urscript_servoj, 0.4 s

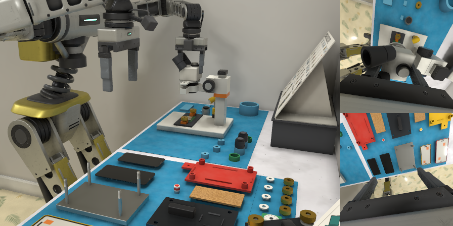R joints 94 68 -77 114 -81 105 -132, 381 -300 1037, 0 0 -100, 0 -100 0, 110. L joints 110 65 -109 121 96 -85 145, 372 264 968, 1 0 -100, 100 1 1, 68. Torso joints 401. Base. Camera 774 -1021 1211, -34 89 -30, 93 36 1
servoj([1.6402, 1.1891, -1.3356, 1.9952, -1.4197, 1.8320, -2.3120]) # right
rq_move(0) # right
servoj([1.9243, 1.1413, -1.8996, 2.1133, 1.6830, -1.4854, 2.5232]) # left
rq_move(98) # left
set_torso([0.401])
set_base([0.000, 0.000, 0.0000])

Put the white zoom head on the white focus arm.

servoj([1.6396, 1.1915, -1.3355, 1.9971, -1.4198, 1.8309, -2.3126]) # right
servoj([1.9063, 1.1390, -1.9045, 2.1157, 1.6661, -1.4703, 2.5283]) # left
rq_move(119) # left
